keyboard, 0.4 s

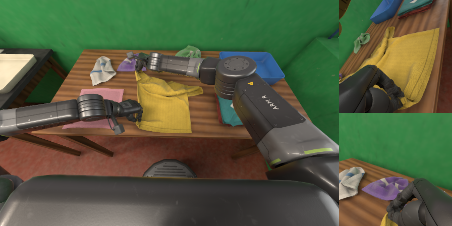R -179 460 556, -53 84 14, -9 -22 97, 0, tips 15 39 125, 24 47 125, 6 49 126, -10 43 56, -22 42 51. L -150 502 257, 0 100 0, -72 0 -70, 0, tips 14 -38 125, 24 -49 125, 7 -50 126, -10 -43 56, -22 -42 51. Base. Camera 565, 0 87 50, 100 0 0

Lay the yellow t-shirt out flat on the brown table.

R> a26 f37 w1 i3 e3 j9 L> a18 f19
